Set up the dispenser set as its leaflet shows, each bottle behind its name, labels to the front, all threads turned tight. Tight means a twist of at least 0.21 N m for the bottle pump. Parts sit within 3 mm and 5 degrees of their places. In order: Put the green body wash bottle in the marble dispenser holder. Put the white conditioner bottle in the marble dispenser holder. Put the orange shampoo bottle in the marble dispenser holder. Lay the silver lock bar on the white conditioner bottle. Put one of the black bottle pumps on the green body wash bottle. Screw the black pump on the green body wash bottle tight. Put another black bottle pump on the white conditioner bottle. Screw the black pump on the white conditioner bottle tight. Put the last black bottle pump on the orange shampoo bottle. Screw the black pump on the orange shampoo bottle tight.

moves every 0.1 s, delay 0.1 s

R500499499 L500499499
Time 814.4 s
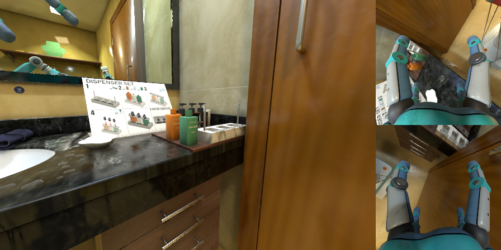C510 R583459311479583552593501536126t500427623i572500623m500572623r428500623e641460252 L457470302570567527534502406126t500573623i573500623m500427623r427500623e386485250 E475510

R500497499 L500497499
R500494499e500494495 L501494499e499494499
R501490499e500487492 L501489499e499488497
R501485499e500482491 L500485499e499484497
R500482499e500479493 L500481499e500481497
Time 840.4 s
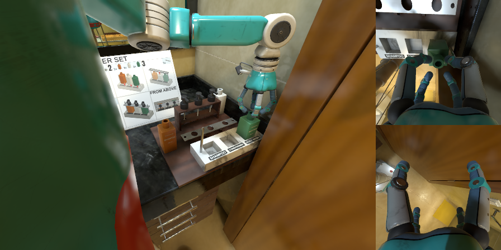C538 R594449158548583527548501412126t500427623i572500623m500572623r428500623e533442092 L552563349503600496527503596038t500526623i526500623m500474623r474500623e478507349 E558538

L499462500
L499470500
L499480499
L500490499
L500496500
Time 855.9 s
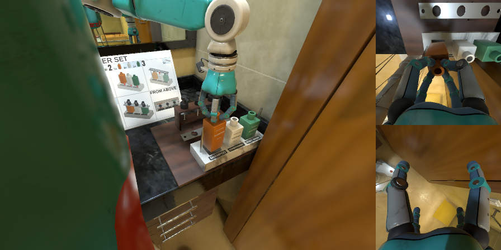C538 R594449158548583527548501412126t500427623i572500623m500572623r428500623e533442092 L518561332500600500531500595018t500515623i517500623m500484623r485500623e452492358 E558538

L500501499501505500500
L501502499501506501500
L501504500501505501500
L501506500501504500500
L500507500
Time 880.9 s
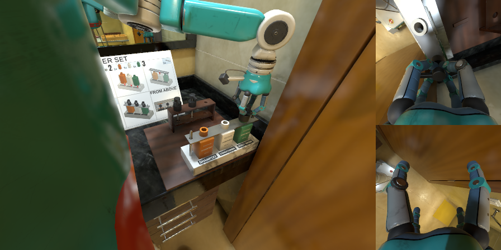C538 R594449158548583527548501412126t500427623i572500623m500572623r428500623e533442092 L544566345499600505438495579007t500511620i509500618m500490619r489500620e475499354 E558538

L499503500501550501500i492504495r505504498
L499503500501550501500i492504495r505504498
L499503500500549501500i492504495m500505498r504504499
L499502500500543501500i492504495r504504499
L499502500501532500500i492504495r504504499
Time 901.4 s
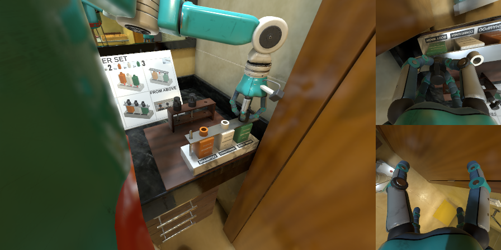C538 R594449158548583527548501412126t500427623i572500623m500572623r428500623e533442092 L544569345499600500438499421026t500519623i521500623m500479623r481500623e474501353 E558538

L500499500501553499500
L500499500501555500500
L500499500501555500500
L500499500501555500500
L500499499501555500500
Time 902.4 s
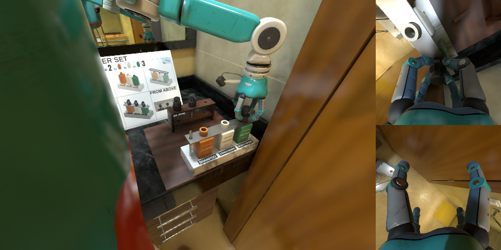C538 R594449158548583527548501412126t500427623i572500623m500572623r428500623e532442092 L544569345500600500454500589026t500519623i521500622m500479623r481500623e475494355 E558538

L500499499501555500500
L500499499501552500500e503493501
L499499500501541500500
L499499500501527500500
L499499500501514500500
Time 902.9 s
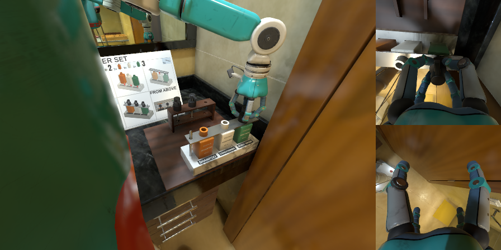C538 R594449158548583527548501412126t500427623i572500623m500572623r428500623e532442092 L544569345500600500533500595026t500519623i521500622m500479623r481500623e476491356 E558538

L500499500500505500500
hold
hold
Lt500491496i488500495m500512495r512500495
Lt500497499i496500499m500504499r504500499
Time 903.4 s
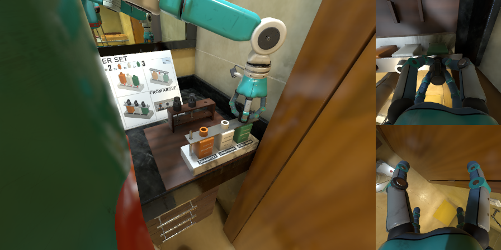C538 R594449158548583527548501412126t500427623i572500623m500572623r428500623e532442092 L544569345500600500537500593026t500519623i521500623m500479623r480500623e476491356 E558538

Lt500501500i501500500m500499500r499500500
Lt500502500i502500500m500498500r498500500
L499499500t500503500i503500500m500497500r497500500
Lt500504500i504500500m500496500r496500500
Lt500507500i506500500m500494500r493500500
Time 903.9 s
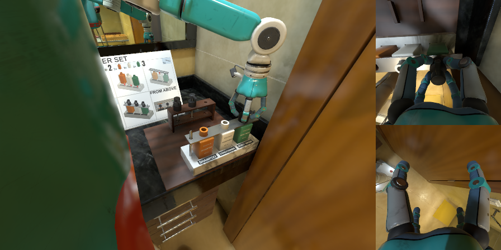C538 R594449158548583527548501412126t500427623i572500623m500572623r428500623e532442092 L544569345500600500537500593034t500523623i524500623m500476623r477500624e476491356 E558538

Li504500500m500496500r495500500
hold
Li501500500
hold
L500498499
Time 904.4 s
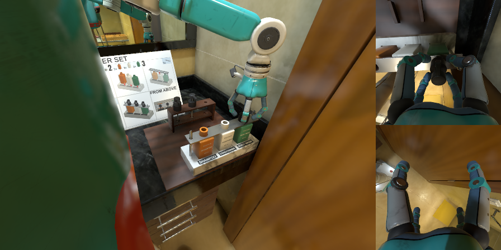C538 R594449158548583527548501412126t500427623i572500623m500572623r428500623e532442092 L544569345500600500537500593043t500529623i528500623m500472623r472500624e476491356 E558538

L500496499
L499489500
L499481500500499500500
L500477499500493500500
L499477500500484500500
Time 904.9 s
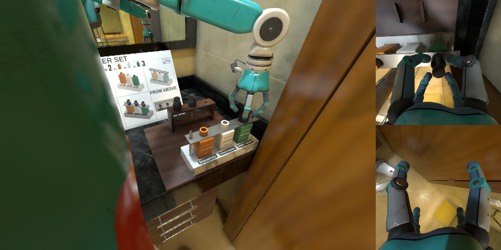C538 R594449158548583527548501412126t500427623i572500623m500572623r428500623e533442092 L544563345500600500533500594043t500529623i528500623m500472623r472500624e475488357 E558538

L499484500499469500500
L500492500499455500500
L500497499499448500500
L499498500499445500500e500501500
L499499500499444500500
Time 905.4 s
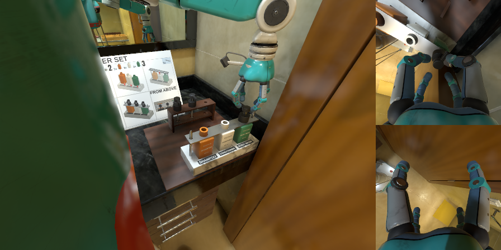C538 R594449158548583527548501412126t500427623i572500623m500572623r428500623e532442092 L544559345500600500456500590043t500529623i528500623m500472623r472500624e474487357 E558538

L500498500499444500500
L500499499499444500500
L500499500500444500500
L499498500500444500500
L499498499499444499500
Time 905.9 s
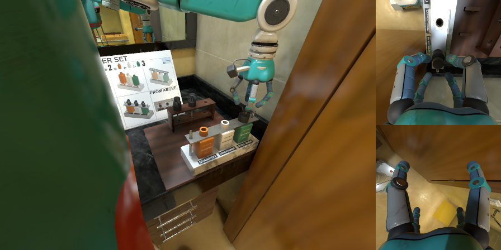C538 R594449158548583527548501412126t500427623i572500623m500572623r428500623e533442092 L544558345500600500400500508043t500529623i528500623m500472623r472500624e474490356 E558538

L500498499499444499500e498502500
L500499500499444500500
L500499501499445500500
L499499500499448500500
L499498500500459500500
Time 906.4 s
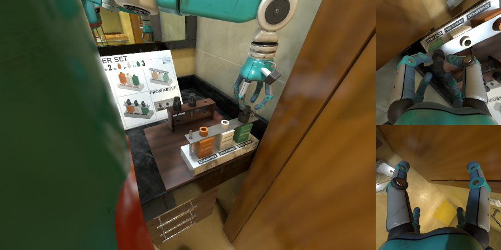C538 R594449158548583527548501412126t500427623i572500623m500572623r428500623e533442092 L544558345500600500440500420043t500529623i528500623m500472623r472500624e473492356 E558538

L499498499500472500500
L500499499500485499500
hold
hold
hold
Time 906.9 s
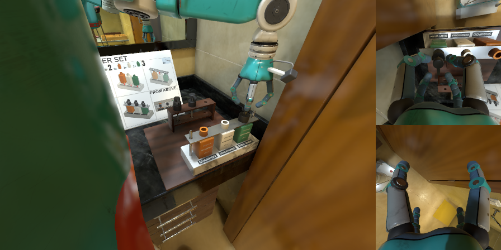C538 R594449158548583527548501412126t500427623i572500623m500572623r428500623e533442092 L544558345500600500464500407043t500529623i528500623m500472623r472500624e473493356 E558538

L499501500
L499505500
L499511500
L499515500
L499517500
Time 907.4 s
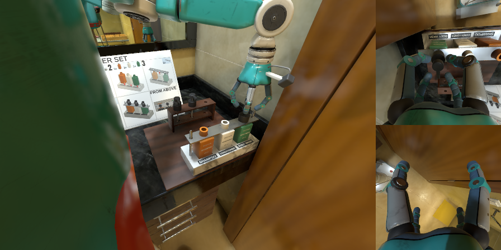C538 R594449158548583527548501412126t500427623i572500623m500572623r428500623e533442092 L544562345500600500463500407043t500529623i528500623m500472623r472500624e473496355 E558538

L499516501t500495500i496500500m500504500r505500500
L499512500t500494500m500505500r506500500
L500508500t500494500i495500500m500505500r506500500
Lt500494499i495500500m500505500r506500499
Lt500494500i495500500m500505500r506500500
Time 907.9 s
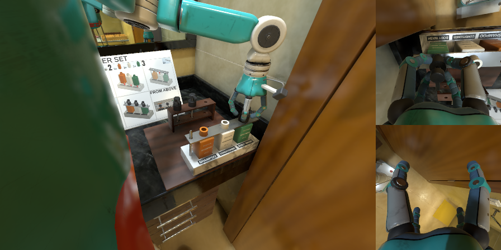C538 R594449158548583527548501412126t500427623i572500623m500572623r428500623e533442092 L544569345500600500463500407032t500522623i524500623m500477623r478500623e473499354 E558538

L499499500t500499500i500500501m500505500r506500500
Lt500499499i498500499m500502499r502500499
Lt500493496i489500495m500510495r509500495
Lt500487494i481500491m500516492r516500491
L500499500500501501500t500489495i484500493m500515493r514500493
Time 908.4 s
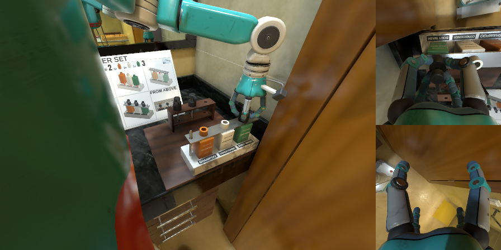C538 R594449158548583527548501412126t500427623i572500623m500572623r428500623e533442092 L543569345500600500463500407027t500520623i522500623m500480623r481500623e473499354 E558538

L500498499500509500500m500514494
L500498500500519500500
L500498500501533500500e502493502
L500499500501544500500
L500499500501550500500
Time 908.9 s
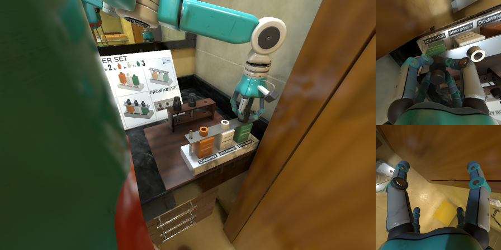C538 R594449158548583527548501412126t500427623i572500623m500572623r428500623e533442092 L544569345500600500426500432027t500520623i522500623m500480623r481500623e474497355 E558538

L500499500501552500500
L500499500501553501500
L501499499501553501500t500489495i484500493m501514493r515500493
L500499499500553500500m501515493e504493501
L500499500500553500500m501515493
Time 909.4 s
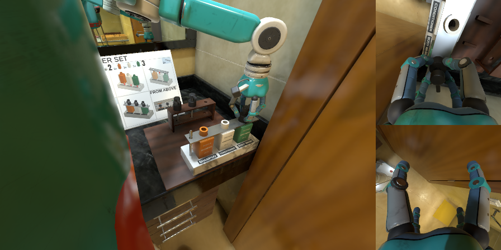C538 R594449158548583527548501412126t500427623i572500623m500572623r428500623e533442092 L544569345500600500402500522027t500520623i522500623m500480622r481500623e475494355 E558538

L499499500501553500500m501515493
L499499499501553500500
L499499499501553500500
L500499499501552500500
L500499499501551500500e503493501
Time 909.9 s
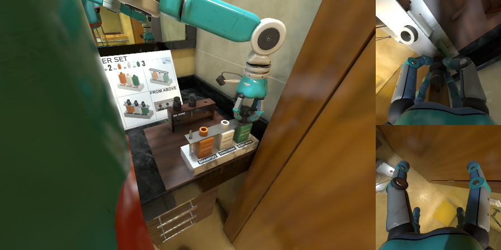C538 R594449158548583527548501412126t500427623i572500623m500572623r428500623e532442092 L544569345500600500463500593027t500520623i521500623m500480622r481500623e476492355 E558538

L500499499501549500500
L499499500501542501500
L499499499501533500500t500488495i483501493m501515493r516501492
L499499499500524500500
L498499500500519500500t500487494i482501492m501517492r518501491
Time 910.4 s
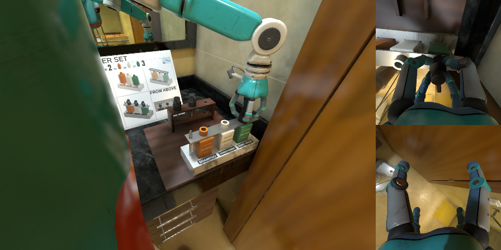C538 R594449158548583527548501412126t500427623i572500623m500572623r428500623e533442092 L544569345500600500531500595026t500520623i521500623m500480622r481500623e477489356 E558538

L498499500500514500500t500485493i480501490m501519490r520501489
L499499500501509500500i480501490m501519490r520501489
L499499500501505500500i480501490m501519490r520501489
Li480501490m501519491r520501490
hold
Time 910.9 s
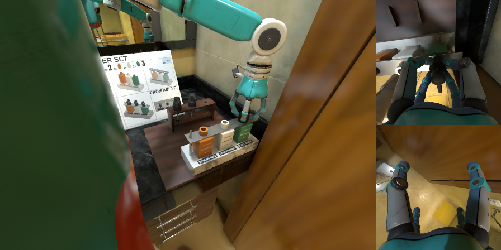C538 R594449158548583527548501412126t500427623i572500623m500572623r428500623e533442092 L544569345500600500544500590026t500520623i521500622m500480622r481500623e477489356 E558538

Li480501490m501519491r520501489
Lt500489495i484501493m501515494r515501493
Lt500496498i495500498m500505498r505500498
Lt500501500i501500500m500499500r499500500
Lt500502500i502500500m500498500r498500500
